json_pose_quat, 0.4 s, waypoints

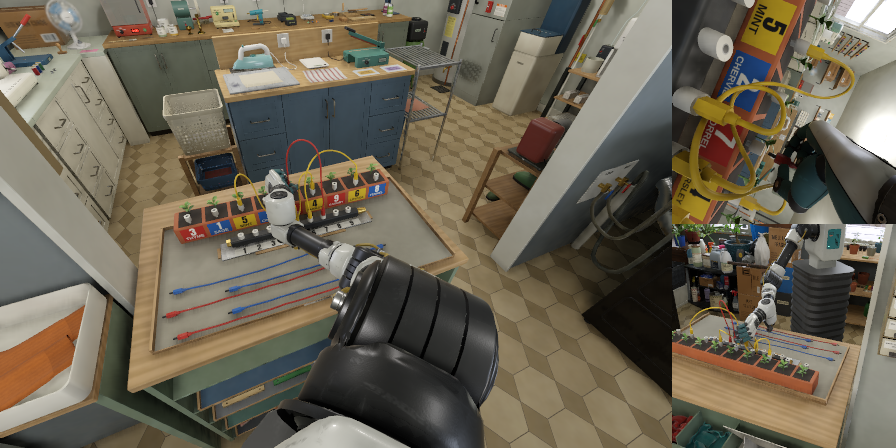R 459 -706 142, -8 -94 -32, 100 -9 -1, 0, tips 18 37 105, 19 58 107, 7 45 63, -10 43 56, -22 42 51. Base. Head -66 45. Camera 24 -81 704, 28 -64 -71, -92 -40 0
{"arm": {"position": [0.459, -0.706, 0.142], "rotation": [0.390, 0.598, 0.552, -0.431], "gripper": 0.000, "thumb": [0.018, 0.037, 0.105], "index": [0.019, 0.058, 0.107], "middle": [0.007, 0.045, 0.063], "ring": [-0.010, 0.043, 0.056], "little": [-0.022, 0.042, 0.051]}, "base": [0.000, 0.000, 0.000], "head": [-1.157, 0.785]}

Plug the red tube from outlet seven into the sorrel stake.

{"arm": {"position": [0.460, -0.705, 0.133], "rotation": [0.395, 0.602, 0.548, -0.426], "thumb": [0.021, 0.055, 0.096], "index": [0.023, 0.038, 0.093]}}
